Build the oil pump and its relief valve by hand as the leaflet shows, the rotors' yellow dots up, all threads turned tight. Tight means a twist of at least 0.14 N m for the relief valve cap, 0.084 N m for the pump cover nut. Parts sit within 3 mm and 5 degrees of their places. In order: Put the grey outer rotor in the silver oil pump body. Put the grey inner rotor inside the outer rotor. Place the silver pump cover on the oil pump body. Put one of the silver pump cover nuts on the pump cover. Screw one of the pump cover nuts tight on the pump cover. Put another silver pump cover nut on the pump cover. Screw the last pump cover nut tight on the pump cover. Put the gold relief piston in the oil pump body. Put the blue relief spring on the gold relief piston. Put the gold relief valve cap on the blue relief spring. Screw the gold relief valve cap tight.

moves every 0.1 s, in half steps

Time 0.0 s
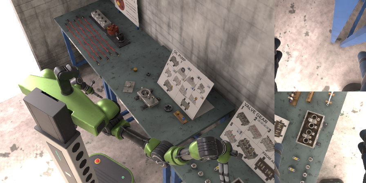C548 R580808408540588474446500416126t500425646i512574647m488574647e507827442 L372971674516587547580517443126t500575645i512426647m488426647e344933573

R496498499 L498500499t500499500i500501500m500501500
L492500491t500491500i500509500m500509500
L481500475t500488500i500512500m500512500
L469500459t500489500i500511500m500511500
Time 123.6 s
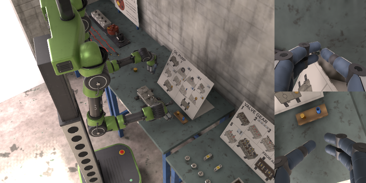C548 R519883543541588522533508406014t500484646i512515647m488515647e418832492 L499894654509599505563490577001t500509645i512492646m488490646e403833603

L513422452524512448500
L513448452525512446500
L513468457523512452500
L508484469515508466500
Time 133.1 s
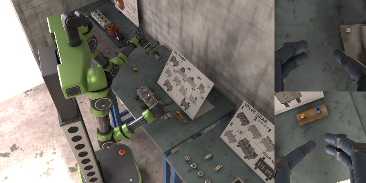C548 R519883543542588522533508406014t500484646i512515647m488515647e426872494 L512893682559581499528478406044t500531645i512470647m488471647e423864631

Re533560510 L498500499e507554508
R498500499e534558508 Le508552509
Re531550508 Le508544509
Re527542508 Le507536508
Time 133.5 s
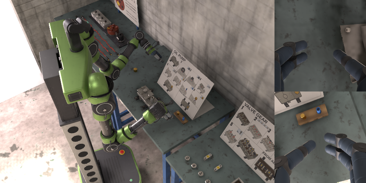C548 R519883543542588522533508406014t500484646i512515647m488515647e431881495 L512893682559581499528478406044t500531645i512470647m488471647e423872633

Re524534505 Le505530506
R500502497
Re516522505 Le505518504
L500500497
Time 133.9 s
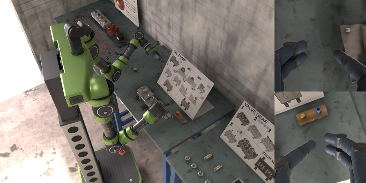C548 R519883543542588522533508406014t500484646i512515647m488515647e434885496 L512893682559581499528478406044t500531645i512470647m488471647e424876633

hold
hold
hold
L501500496499500502500
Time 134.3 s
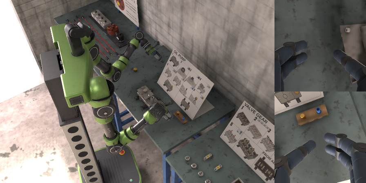C548 R519883543542588522533508406014t500484646i512515647m488515647e435886496 L512893682559581499528478406044t500531645i512470647m488471647e424877634

L520508487494502511500
L544516478490502523500
L574520465485506536500
L597520455482508544500
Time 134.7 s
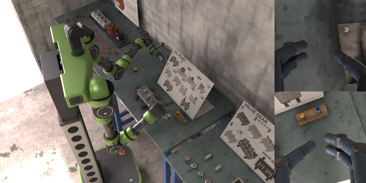C548 R519883543542588522533508406014t500484646i512515647m488515647e435886496 L520896679548587493529476407044t500531645i512470647m488471647e430874636

L609514449480508550500
L610510448479508552500
L595504454481506546500
R497498498 L573498463483504540500
